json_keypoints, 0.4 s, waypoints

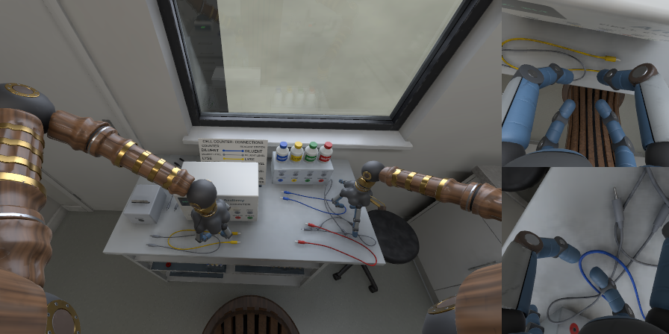R 593 -469 854, 0 1 -100, 7 100 1, 27, tips 0 -24 163, 144 0 159, 0 23 163, -146 0 158. L 434 138 988, 9 2 -100, 80 -60 6, 56, tips 0 38 179, 38 0 179, 0 -38 179, -38 0 179. Base. Head 0 50. Camera 114 -2 1741, 64 0 -77, 0 -100 0
{"right": {"points": [593.6, -469.6, 974.4, 591.6, -492.4, 854.2, 595.1, -445.2, 854.5], "thumb": [0.0, -23.6, 162.6], "index": [144.5, 0.0, 159.0], "middle": [-0.1, 23.3, 163.0], "ring": [-145.8, 0.1, 157.7]}, "left": {"points": [423.2, 135.7, 1107.7, 464.2, 114.8, 990.5, 403.8, 160.3, 985.8], "thumb": [0.0, 37.7, 178.9], "index": [37.7, -0.1, 178.6], "middle": [0.0, -37.7, 178.5], "ring": [-37.7, -0.1, 178.7]}, "base": [0.0, 0.0, 0.000], "head": [0.001, 0.874]}

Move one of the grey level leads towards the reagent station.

{"right": {"points": [592.1, -468.2, 946.7, 590.6, -491.8, 826.7, 594.7, -444.8, 826.7], "thumb": [0.0, -23.4, 162.5], "index": [146.6, 0.0, 157.5], "middle": [-0.1, 23.1, 162.9], "ring": [-145.3, 0.0, 158.2]}, "left": {"points": [423.1, 136.2, 1107.7, 464.2, 115.2, 990.6, 403.6, 160.8, 985.8], "thumb": [0.0, 38.2, 179.4], "ring": [-37.9, -0.1, 178.4]}, "base": [-0.1, -0.1, 0.000]}
